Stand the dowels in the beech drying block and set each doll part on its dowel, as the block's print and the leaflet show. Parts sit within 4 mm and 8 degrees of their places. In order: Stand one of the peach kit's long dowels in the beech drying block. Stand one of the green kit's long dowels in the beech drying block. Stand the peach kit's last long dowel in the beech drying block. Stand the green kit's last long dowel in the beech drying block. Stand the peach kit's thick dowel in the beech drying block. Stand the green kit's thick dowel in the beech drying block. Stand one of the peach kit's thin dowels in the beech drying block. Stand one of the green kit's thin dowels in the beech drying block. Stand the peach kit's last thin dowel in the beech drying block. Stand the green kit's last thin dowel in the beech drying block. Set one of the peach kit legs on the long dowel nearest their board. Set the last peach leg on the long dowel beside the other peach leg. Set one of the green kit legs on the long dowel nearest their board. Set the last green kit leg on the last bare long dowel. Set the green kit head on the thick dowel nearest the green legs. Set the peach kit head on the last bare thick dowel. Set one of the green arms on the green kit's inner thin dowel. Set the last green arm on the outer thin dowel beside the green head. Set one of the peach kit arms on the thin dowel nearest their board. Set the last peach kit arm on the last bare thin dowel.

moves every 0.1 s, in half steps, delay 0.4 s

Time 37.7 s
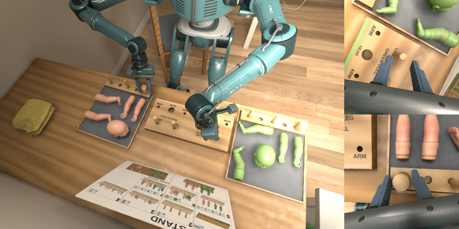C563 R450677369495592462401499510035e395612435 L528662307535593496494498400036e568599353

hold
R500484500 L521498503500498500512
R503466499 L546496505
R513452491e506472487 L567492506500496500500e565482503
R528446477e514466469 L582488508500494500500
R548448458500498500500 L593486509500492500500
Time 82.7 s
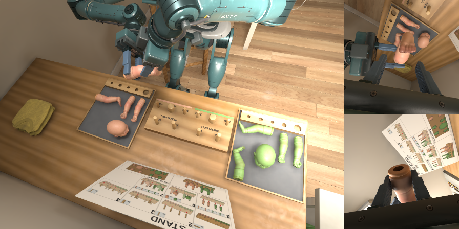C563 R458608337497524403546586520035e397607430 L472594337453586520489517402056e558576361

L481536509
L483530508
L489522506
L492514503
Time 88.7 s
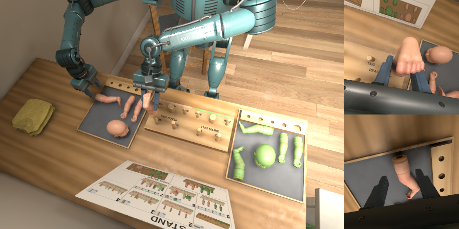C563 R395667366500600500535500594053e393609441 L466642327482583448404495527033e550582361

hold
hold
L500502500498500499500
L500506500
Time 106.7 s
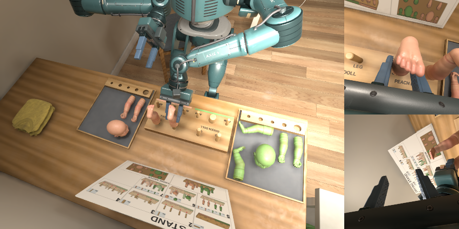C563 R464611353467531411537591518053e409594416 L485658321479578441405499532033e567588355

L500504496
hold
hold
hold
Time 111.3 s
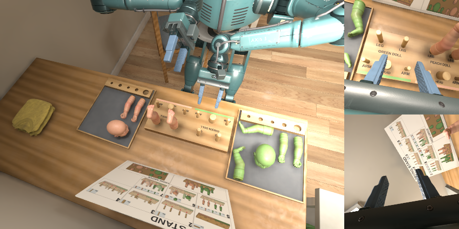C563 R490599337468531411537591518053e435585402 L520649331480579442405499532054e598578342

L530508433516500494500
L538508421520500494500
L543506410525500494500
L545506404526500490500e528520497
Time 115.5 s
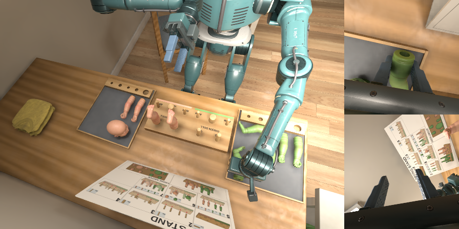C563 R490599337468531411537591518053e435584402 L547683273500600499405500532035e583616338

R554532496509488528500e558456474 L486420535516480509500
R555532494510486531500e556468473 L479426547519474511500
R555530494510486531500 L478434554523472513500
R553530495510486531500 L477442556523472513500
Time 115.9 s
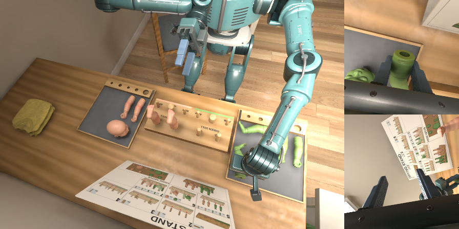C563 R498603336468530410526594523056e441581398 L547674274499600501404498529035e586610337

R554532496509486533500e562482475 L476446557523470513500
R557532495510486531500e572468482 L474448557525470513500
R553530493509488528500e568474485 L474450558525472513500
R551528494509490524500 L473450560523472513500
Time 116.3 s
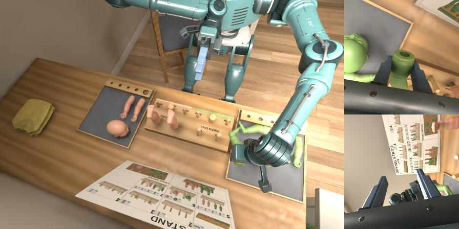C563 R510610334470530409501595531056e453574392 L542658284489598514401487509035e592601337

R546526496507492519500 L472448562523470513500
R536520499505494513500 L471446564523470513500
R520512500 L472446562521474512500
L474448557518478508500
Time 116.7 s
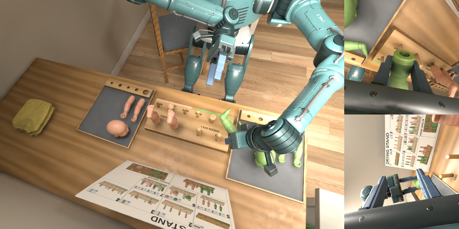C563 R522617333472529409477590536056e468569387 L537647297475593527403479485035e601597337

R500500500500498500500 L479456546515484507500
L484466535508490506500
L492482518505494504500
L498494505
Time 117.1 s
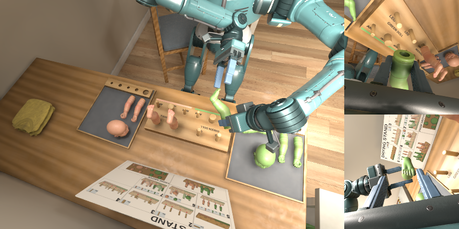C563 R528620333473530409468587538056e476570384 L531636311461586534411475462035e610594338

hold
hold
R499504488
R495508476500502500500
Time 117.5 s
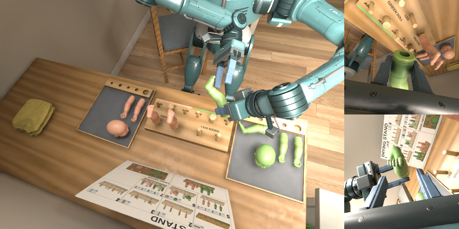C563 R528620333473530408468587538056e476570384 L528630317456582536415474454035e614592339

R491512465499502502500
R491512461
R490512463
R492510468
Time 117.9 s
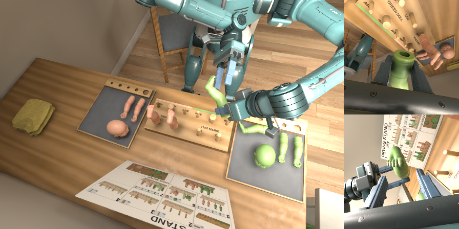C563 R528621331473530408468587538056e476570384 L528630317456582536415474454035e614592339

R494506475
R494504484
R497502492
hold
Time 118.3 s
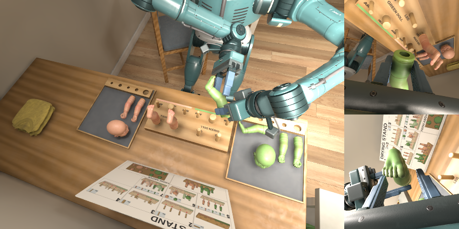C563 R526623323472529409468587538056e476573383 L528630317456582536415474454035e614592339

hold
hold
R500500500500500500460
R500500500500500500460
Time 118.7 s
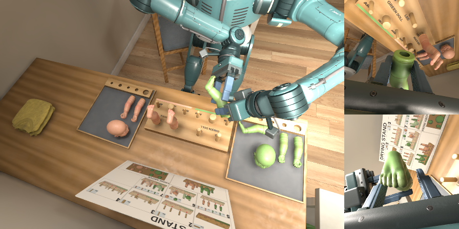C563 R525624320472529408468587538056e475574383 L528630317456582536415474454035e614592339

R500500500500500500460
R500500500500500500460
hold
hold
hold
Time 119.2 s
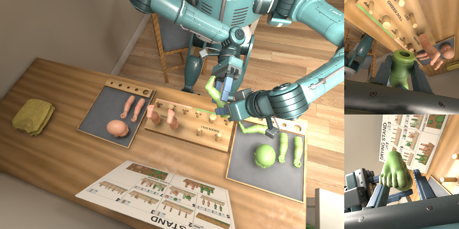C563 R525624320472529408467587538046e475574383 L528630317456582536415474454035e614592339

hold
L500500500500500500518
hold
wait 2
L503492497
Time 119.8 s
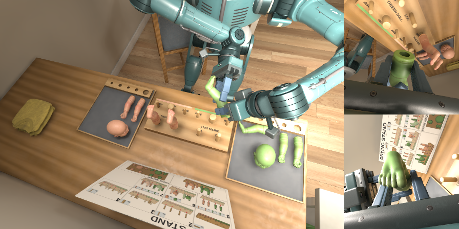C563 R525624320472530409467587538033e475574383 L528630317456582536415474454035e614592339

L511476490e499486502
R501502498502500501500 L522458481e502478505
R502508495505496504500 L530446476e503474508
R503512488509492509500 L543450473
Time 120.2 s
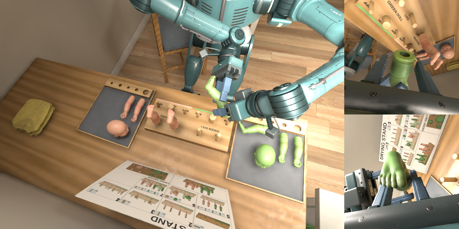C563 R525624320472529408468587538033e475574383 L528630317456582536415474454053e614592339

R504514486513490510500 L562466471
R505514485518488515500 L572486471
R506516481520484518500 L570502477
R506514481522482519500 L557508482
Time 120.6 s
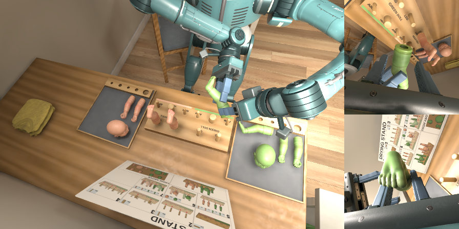C563 R525625319473530409466586539033e475574383 L533622313456582536415474454053e615588340

R506514483524482520500 L543508487
R505514485524482520500 L528504491
R505514485522482519500
R504514486522482519500 L503500499
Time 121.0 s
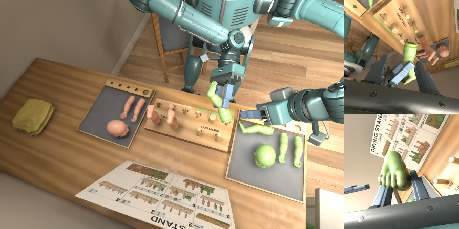C563 R526628316477539411453576545033e474573383 L547617307456582536415474454053e621588342

R506514487522482519500
R506514487524482520500
R504516486524482520500
R503516488524480520500
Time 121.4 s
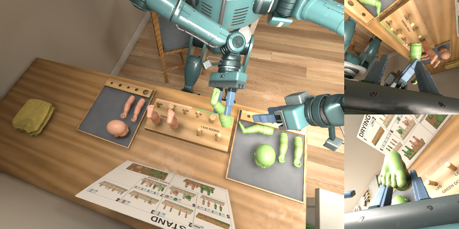C563 R527631312482552416437559550033e474572384 L553618305456582536415474454053e624590342

R503518488522482519500
R503518488521482521500
R503520488521482521500
R502522490522482519500
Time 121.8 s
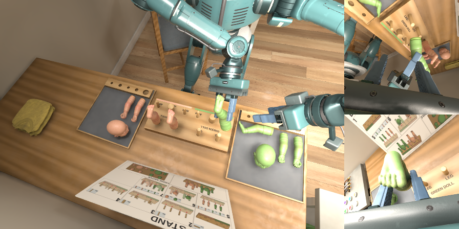C563 R528634309485564424423540549033e475572383 L554619305456582536415474454053e624590342

R501526492522482519500
R501528492519484517500
R501530494516488514500
R500528496511494509500
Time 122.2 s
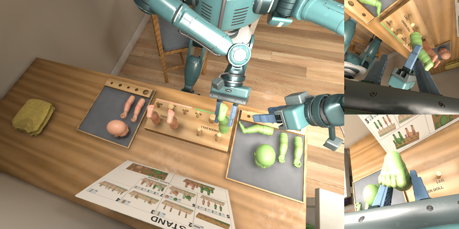C563 R529638307484572433413522544033e479575381 L553618305456582536415474454053e624590342

R499526497
R498518499
hold
hold
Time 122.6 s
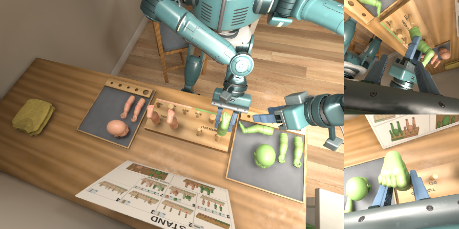C563 R529645305482581444406502534033e482579379 L553618305456582536415474454053e624590342

hold
R502502501
R502506501497498501500
R501510503497498503500
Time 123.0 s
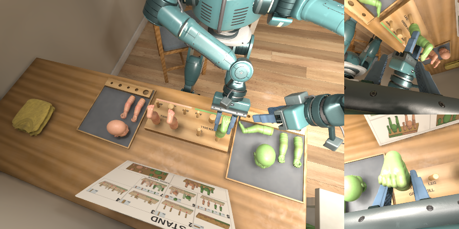C563 R529649304480582446406500533033e484581378 L553618305456582536415474454053e624590342

R499512502
R500512500499500502500
R500512500
R500510500
R499510502
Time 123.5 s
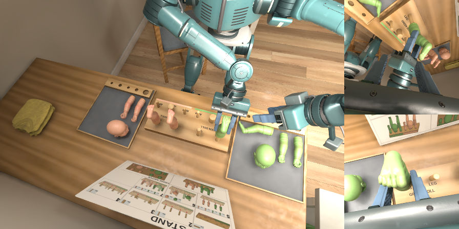C563 R529650304481581444405500532033e484582378 L553619305456582536415474454053e624590342

R499510502
R501510503498500499500
R501512503497500501500
R501512503497500501500
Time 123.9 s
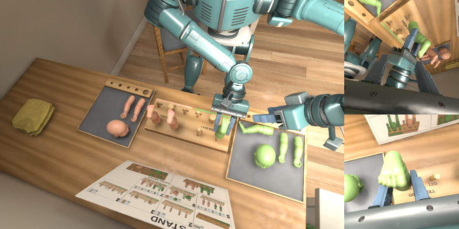C563 R529652304480580444405499533033e484583377 L553619305456582536415474454053e624590342

R502510501497500501500
R502510501
R501510503497500501500
R501510503
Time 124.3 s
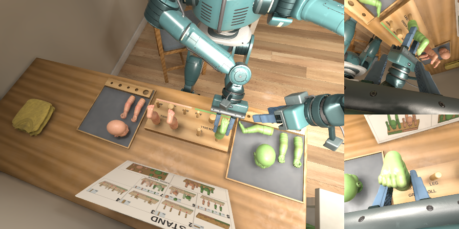C563 R529655305479580443405499533033e484584377 L553618305456582536415474454053e624590342

R499510502
R499512502
R500512500
R499510497
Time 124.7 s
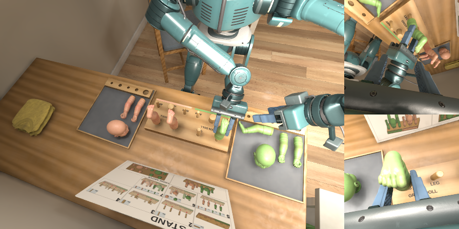C563 R530657305479578442405499533033e485584377 L553619305456582536415474454053e624590342

R497510497503500499500
R500510496
R500508496503500499500
hold
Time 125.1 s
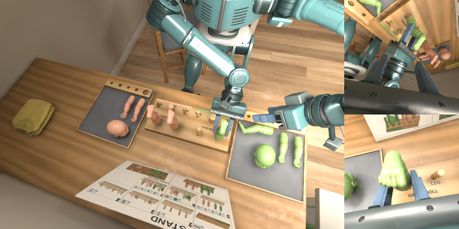C563 R530660305479578441405499533033e485586376 L553618305456582536415474454053e624590342

hold
hold
hold
R500498500500500500521
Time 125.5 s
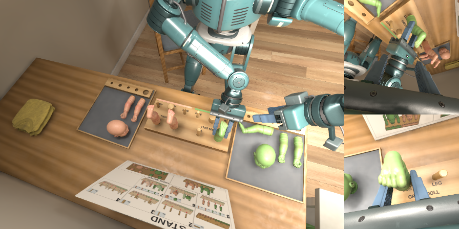C563 R529662305479579443405499533033e485587376 L553619305456582536415474454053e624590342

Re504492502
hold
hold
hold
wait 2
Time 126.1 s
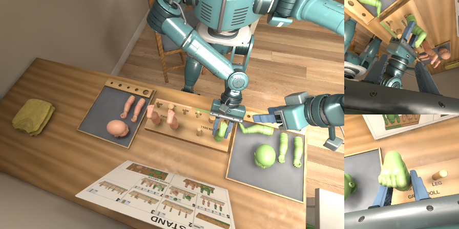C563 R529662305479579443405499533033e486587376 L553618305456582536415474454053e624589342

hold
hold
hold
R505482513 L508514501500496496506
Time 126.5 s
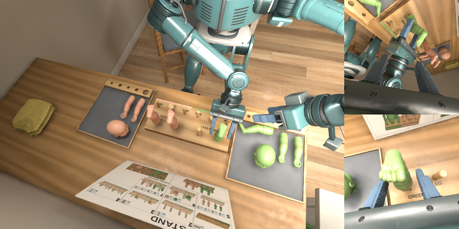C563 R529662305479579443405499532054e486586376 L553619305456582536415474454053e624589342

R510462526 L516528503500492491500
R513444539 L524536504499488487500
R514432546499500497500 L528540506499484482500e527498512
R511420549499500488500 L530542507498478479500e527494512
R506412551496502479500 L532542506499476478500
R496406547495502472500 L534544507500476476500
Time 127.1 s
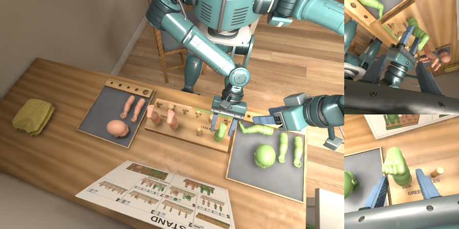C563 R530659306479579443405499532054e485583377 L554621305457583535415476453058e626590343

R493408541494500469500 L531540505498476475500
R488408536494500464500 L531540505499476473500
R484410535493502462500 L531540505498476475500
R483410534494502464500 L531540505500476476500
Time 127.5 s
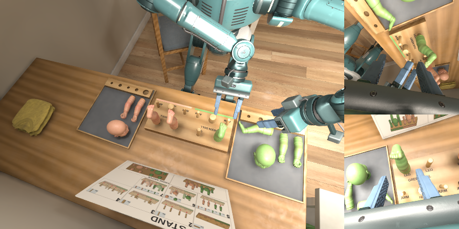C563 R533641318486580441406508533054e478572383 L562631307466590528421489439059e632590345

R483410534493502466500e431486555 L530540507500476476500
R484416530494500469500e441490552 L529542509498478475500
R484426526495500476500 L529546509498478475500
R487440523497500483500 L529552509500476476500e496498498
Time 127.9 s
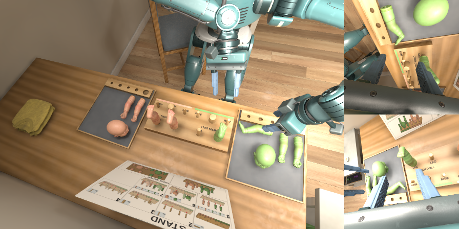C563 R530621327506577437411533532054e461565393 L568640308478595522433502426059e635590347

R493458516499500488500 L529556509500476476500
R496478509 L525554509499480478500
L519554511499484482500
L511544509500490491500
